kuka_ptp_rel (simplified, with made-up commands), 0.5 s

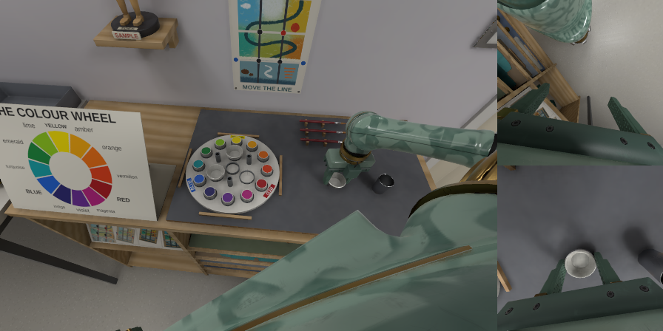R joints -20 68 -5 114 83 -86 -102, 281 -438 852, 0 1 -100, -47 -88 0, 52. L joints -24 14 -5 107 36 -85 43, 223 275 705, 10 -2 -99, -16 99 -4, 110. Torso joints 402. Base. Head -30 55. Camera 107 -36 1428, 50 -29 -82, -50 -87 0

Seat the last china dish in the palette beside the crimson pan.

R: PTP_REL {A1 -0.02, A2 2.70, A3 0.69, A4 2.59, A5 2.36, A6 -1.05, A7 0.85}
R: GRIP(42.5)
